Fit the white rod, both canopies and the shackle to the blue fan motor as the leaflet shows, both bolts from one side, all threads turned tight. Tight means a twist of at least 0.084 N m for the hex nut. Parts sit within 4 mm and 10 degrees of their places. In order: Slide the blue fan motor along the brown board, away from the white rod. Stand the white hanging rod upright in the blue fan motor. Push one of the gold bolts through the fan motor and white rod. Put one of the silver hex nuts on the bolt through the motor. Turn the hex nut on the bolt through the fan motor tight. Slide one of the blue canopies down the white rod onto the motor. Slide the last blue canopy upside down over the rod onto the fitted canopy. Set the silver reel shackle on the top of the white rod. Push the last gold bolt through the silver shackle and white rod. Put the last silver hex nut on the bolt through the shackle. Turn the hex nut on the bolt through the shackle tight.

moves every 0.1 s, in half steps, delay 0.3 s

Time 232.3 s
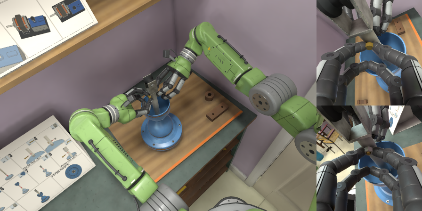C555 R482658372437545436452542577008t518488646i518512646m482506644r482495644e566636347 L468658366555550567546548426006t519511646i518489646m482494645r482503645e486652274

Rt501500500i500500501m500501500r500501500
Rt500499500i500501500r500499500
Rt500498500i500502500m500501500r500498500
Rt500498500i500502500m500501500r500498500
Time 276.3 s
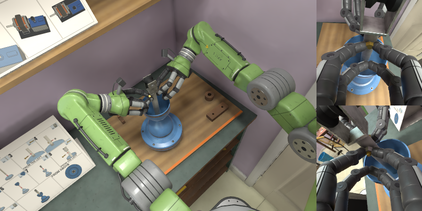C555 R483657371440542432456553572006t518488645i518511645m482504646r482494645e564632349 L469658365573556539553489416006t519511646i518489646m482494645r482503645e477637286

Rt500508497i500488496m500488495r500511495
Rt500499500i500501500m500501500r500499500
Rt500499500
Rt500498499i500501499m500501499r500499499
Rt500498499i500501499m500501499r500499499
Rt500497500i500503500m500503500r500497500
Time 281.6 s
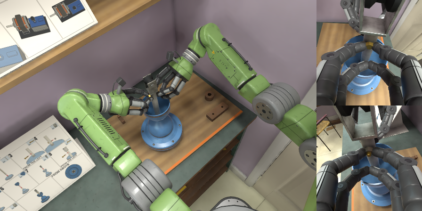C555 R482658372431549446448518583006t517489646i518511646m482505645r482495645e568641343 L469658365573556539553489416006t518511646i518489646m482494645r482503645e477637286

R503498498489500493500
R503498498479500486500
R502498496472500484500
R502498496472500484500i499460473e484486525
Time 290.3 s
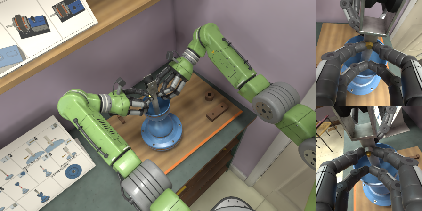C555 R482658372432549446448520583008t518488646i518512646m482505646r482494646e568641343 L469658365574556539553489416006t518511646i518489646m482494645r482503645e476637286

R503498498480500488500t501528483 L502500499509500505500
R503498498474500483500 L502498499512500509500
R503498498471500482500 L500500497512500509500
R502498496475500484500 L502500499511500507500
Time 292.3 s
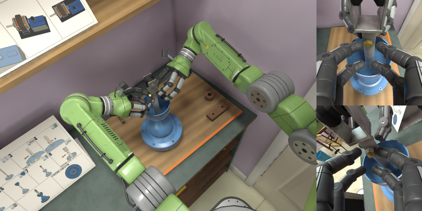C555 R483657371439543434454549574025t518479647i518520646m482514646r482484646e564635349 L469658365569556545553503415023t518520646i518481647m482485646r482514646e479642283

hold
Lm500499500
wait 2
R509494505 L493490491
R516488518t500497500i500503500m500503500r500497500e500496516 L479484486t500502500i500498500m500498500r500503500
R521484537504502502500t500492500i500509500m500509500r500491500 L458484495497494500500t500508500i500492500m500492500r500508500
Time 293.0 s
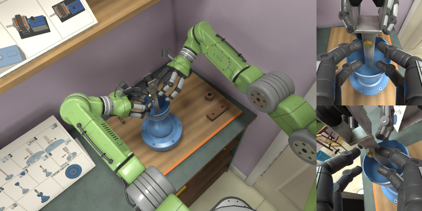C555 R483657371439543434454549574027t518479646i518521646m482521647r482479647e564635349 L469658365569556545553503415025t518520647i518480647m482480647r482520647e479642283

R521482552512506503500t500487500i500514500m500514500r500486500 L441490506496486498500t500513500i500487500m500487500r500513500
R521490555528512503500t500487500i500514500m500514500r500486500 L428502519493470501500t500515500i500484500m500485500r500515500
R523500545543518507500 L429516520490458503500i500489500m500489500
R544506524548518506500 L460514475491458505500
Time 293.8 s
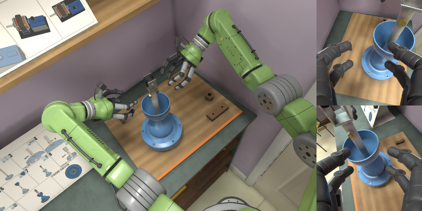C555 R493656387430558459463520591059t518463647i518538646m482538647r482463647e571637347 L450659363553561559576497435059t518538647i518463647m482463647r482537647e473642281

R530504519509502498500 L506498424497496502500e529508459
R510504513 L503500449e517508474
R501502504 L504498469497500500500e510504484
L504498482
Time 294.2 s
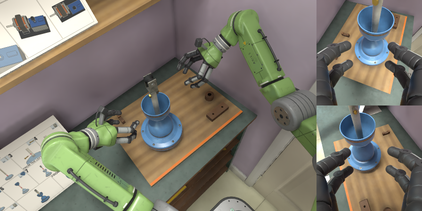C555 R507655389427564476470501595059t518463647i518538646m482538647r482462647e579642337 L452657341542563565584500445060t518538647i518462647m482462647r482538647e485647265

hold
hold
L503498498500500500500
hold
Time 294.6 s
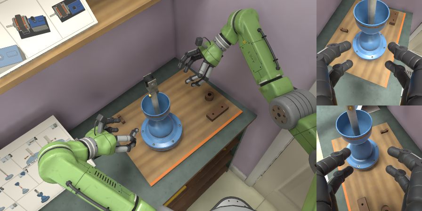C555 R507656391427564477470501595059t518463647i518538646m482538647r482462647e580643338 L452657335541564564584500446060t518538647i518462647m482462647r482538647e488649261

hold
hold
L502500499
R500500497
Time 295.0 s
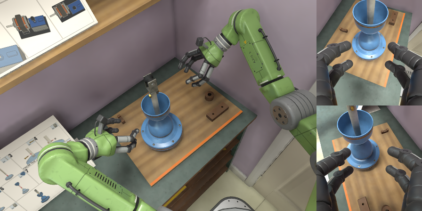C555 R507656390427564477470501595059t518463647i518538646m482538647r482462647e580643338 L453657335541564564584500446060t518538647i518462647m482462647r482538647e488649261

hold
hold
hold
hold
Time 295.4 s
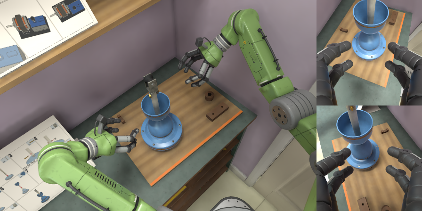C555 R507656390427564477470501595059t518463647i518538646m482538647r482462647e580643338 L452657335542564564584500446060t518538647i518462647m482462647r482538647e488649261

hold
hold
hold
hold
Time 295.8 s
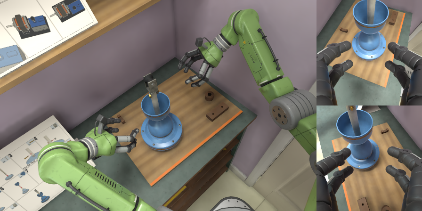C555 R507656390427564477470501595059t518463647i518538646m482538647r482462647e580643338 L452657335542564564584500446060t518538647i518462647m482462647r482538647e488649261

hold
hold
hold
hold
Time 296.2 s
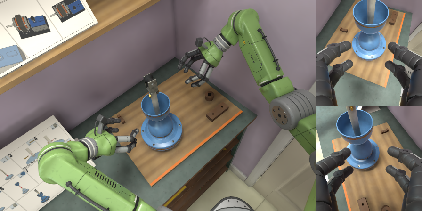C555 R507656390427564477470501595059t518463647i518538646m482538647r482462647e580643338 L452657335542564564584500446060t518538647i518462647m482462647r482538647e488649261

done
